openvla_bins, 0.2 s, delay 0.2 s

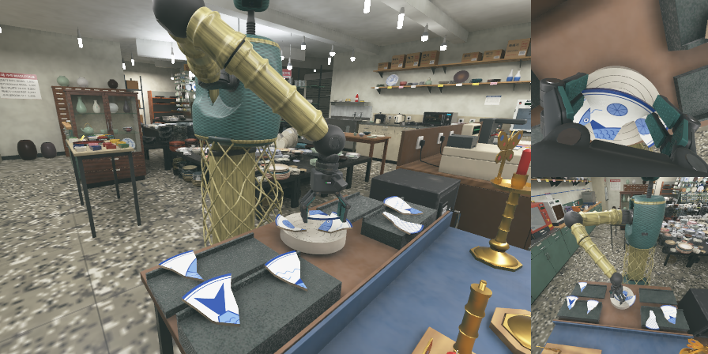R 172 122 749, -1 96 28, -100 0 -4, 101. Base. Camera 1213, 2 -96 -28

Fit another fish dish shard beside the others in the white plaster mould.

127 132 129 128 128 128 195 128 128 128
